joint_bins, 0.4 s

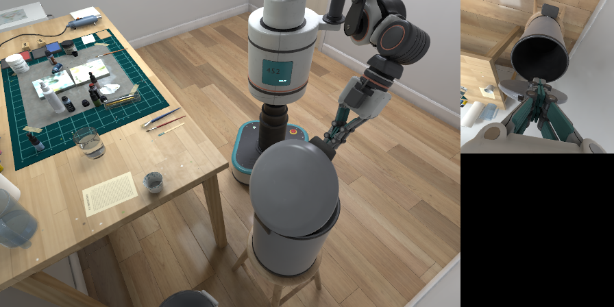R joints -26 38 139 -29 81 74, 668 180 220, 35 -36 -87, 71 70 0, 0. Torso joints 158. Camera 1163 54 729, -62 -17 -76, -21 98 -5

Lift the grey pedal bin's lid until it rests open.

157 120 88 156 125 98 2 128
